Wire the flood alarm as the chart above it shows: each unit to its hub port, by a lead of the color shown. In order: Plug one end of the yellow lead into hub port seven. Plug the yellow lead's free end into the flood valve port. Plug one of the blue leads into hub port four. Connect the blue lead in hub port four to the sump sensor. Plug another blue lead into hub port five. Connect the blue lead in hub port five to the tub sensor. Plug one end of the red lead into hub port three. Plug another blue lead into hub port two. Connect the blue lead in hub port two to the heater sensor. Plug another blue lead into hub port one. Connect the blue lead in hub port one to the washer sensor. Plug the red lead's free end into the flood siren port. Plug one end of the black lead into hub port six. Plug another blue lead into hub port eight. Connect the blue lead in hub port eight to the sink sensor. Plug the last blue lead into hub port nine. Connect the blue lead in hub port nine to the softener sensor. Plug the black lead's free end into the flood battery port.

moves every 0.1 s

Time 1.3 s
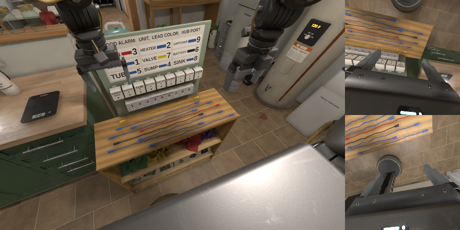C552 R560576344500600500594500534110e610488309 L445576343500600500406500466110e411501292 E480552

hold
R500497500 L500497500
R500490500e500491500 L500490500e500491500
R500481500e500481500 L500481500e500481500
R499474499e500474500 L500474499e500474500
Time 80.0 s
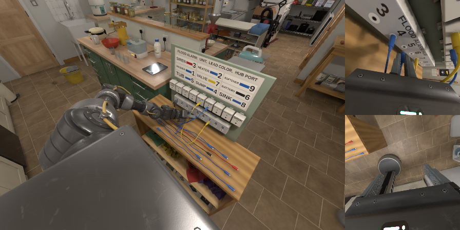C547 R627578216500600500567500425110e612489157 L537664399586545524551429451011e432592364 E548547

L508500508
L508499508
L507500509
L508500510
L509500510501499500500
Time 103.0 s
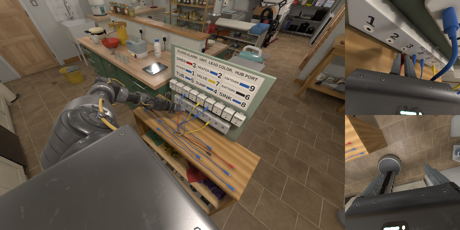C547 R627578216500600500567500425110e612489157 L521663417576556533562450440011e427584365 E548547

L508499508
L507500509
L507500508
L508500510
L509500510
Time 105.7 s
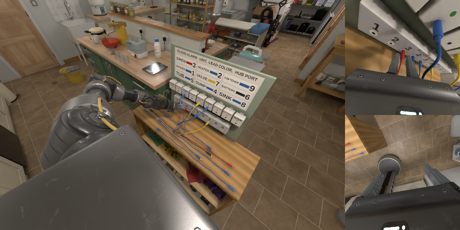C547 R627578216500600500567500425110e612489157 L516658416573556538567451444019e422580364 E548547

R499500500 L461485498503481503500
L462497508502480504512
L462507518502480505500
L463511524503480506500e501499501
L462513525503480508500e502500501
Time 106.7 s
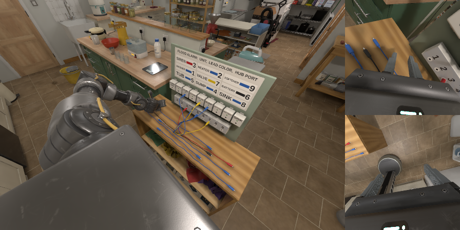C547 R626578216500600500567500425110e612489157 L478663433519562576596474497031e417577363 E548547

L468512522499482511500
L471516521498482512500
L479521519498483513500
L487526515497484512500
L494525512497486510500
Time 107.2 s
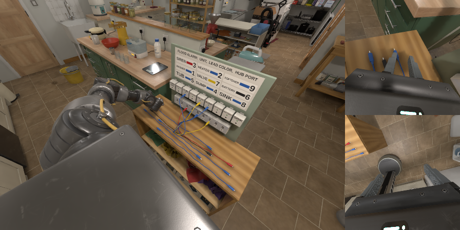C547 R627577216500600500567500425110e612489157 L466672443484564575596493526031e429586365 E548547

L497519508498490507500
L499510503499495504500
hold
hold
hold
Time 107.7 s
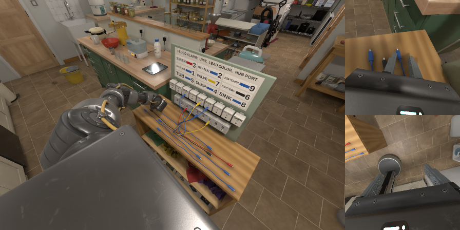C547 R627578216500600500567500425110e612489157 L465677445473564572594500535031e438591365 E548547

L496506504500496500495
L492512507500493500500
L490514508500494500500
L491512507
L494509504
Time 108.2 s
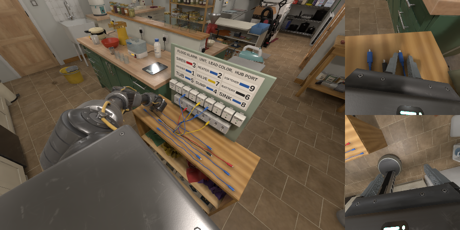C547 R626578216500600500567500425110e612489157 L461681447468564570591500541026e442595364 E548547

L496507502
L498504501
L499502501
hold
hold
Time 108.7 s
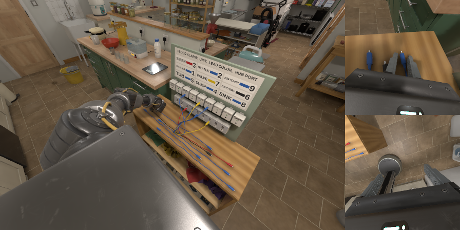C547 R626578216500600500567500425110e612489157 L461683448468564570591500541026e444597364 E548547

L500501500499500500474
hold
L500501500500500500500
hold
L499499500
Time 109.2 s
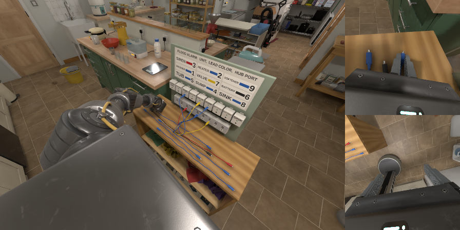C547 R626578216500600500567500425110e612489157 L461683448468564570591500541011e444597364 E548547

L500492497500502500500
L501484494500505499500
L501478489501511497500
L500477485502516495500
L501479482501520494500
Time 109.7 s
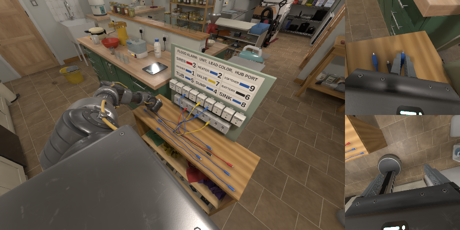C547 R626578216500600500567500425110e612489157 L461675443483564575596496526011e431589365 E548547

L503482482501521494500
L508485482501521494500
L513487482501521494500
L519488483500521493500
L523490482499521493500
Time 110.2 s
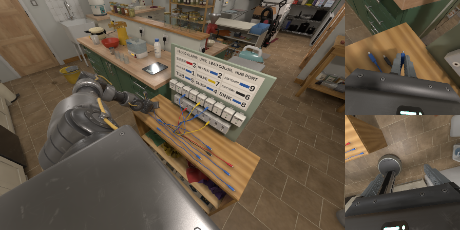C547 R626578216500600500567500425110e612489157 L467668435516564575599486491011e415577362 E548547

L527489482499521493500
L528488481499521492500
L529486480498521492500
L530487479497520492500
L535490476496520491500
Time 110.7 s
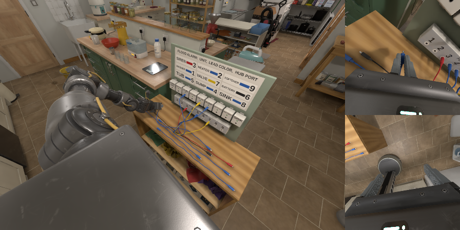C547 R627578216500600500567500425110e612489157 L481662425548562562587473460011e411572361 E548547

L537495474495519491500
L542497472494519490500
L545498475493518490500e513507506
L546502493493515490500
L544507513493511491500
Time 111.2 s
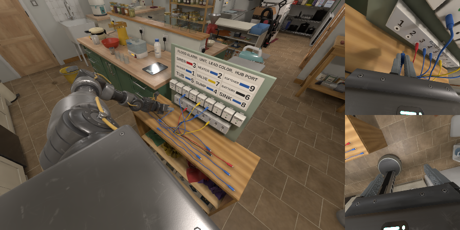C547 R627578216500600500567500425110e612489157 L502662416573557538567455441011e415575363 E548547

L535508522495506494500
L523504520497503498500
L511500511
L503499504500500500500
hold
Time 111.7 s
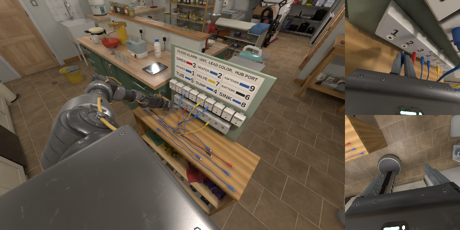C547 R626578216500600500567500425110e612489157 L510663422576556533562450440011e425581365 E548547

hold
hold
L503501503
L505500505
L507499506
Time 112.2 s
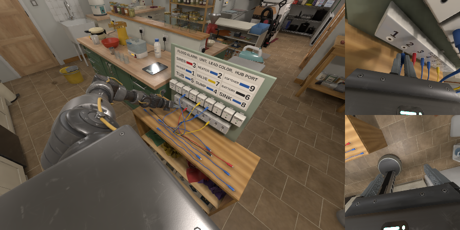C547 R626578216500600500567500425110e612489157 L512664424576556533562450440011e426582365 E548547

L507499507
L508500508
L508500508
L507500508
L508499509
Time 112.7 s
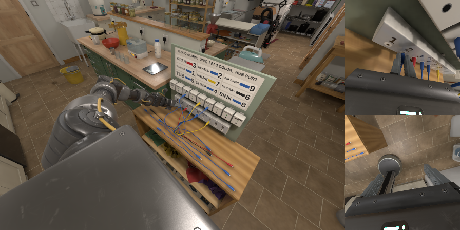C547 R627578216500600500567500425110e612489158 L515664427576556532562450440011e430584367 E548547

L508500510
L508500511
L507499510
hold
L503499505
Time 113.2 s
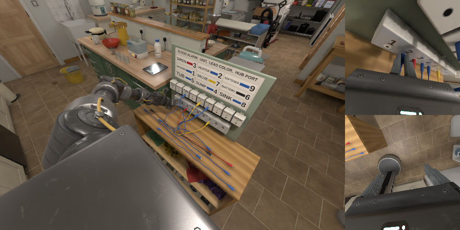C547 R627578216500600500567500425110e613489158 L516664428576557531562450440011e432584368 E548547

L501499503
L499499501
L498499499
hold
R500500500 L498499499
hold
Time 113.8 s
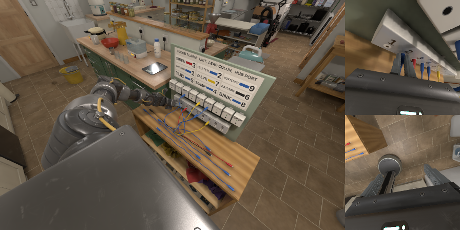C547 R627578216500600500567500425110e612489157 L515664427576556533563450440011e430584366 E548547

hold
L497499499500499500510
L497499499500499500508
hold
hold
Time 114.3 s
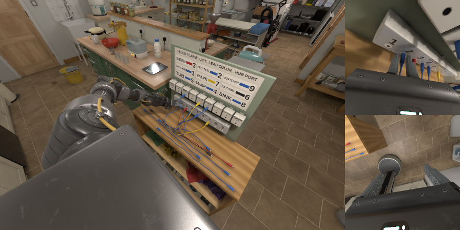C547 R627578216500600500567500425110e612489157 L514663427576556534563450440019e429584366 E548547

L497498498
R500500500 L492493495500501500500
L481485491
L467476486
L461468480501501501500
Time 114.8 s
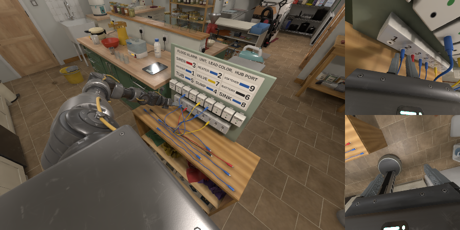C547 R626578216500600500567500425110e612489157 L507658423576556533563450440019e421578365 E548547

L464462474502503501500
L479460468504507503500
L501462463506512506500
L520467459508516507500
L531474456509518507500
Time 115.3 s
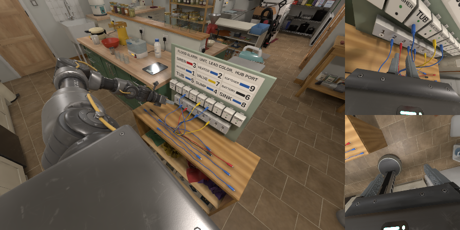C547 R627578216500600500567500425110e612489157 L501640408576559528557460428019e406562360 E548547

L535484454509519506488
L537492452509519506500
L538499451509518505500
L539503451509518504500
L540506452508518503500e524515512
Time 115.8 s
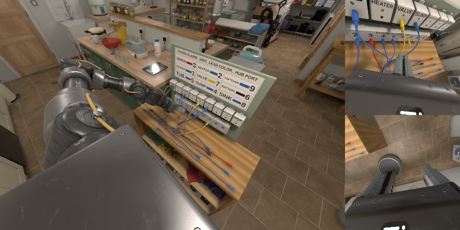C547 R626578216500600500567500425110e612489157 L519637384577563514535477409003e411564362 E548547

L541509454508518502500e529517513
L539515455508518502500e532519513
L537522457507518501500
L534530458506518501500
L531537463506518500500
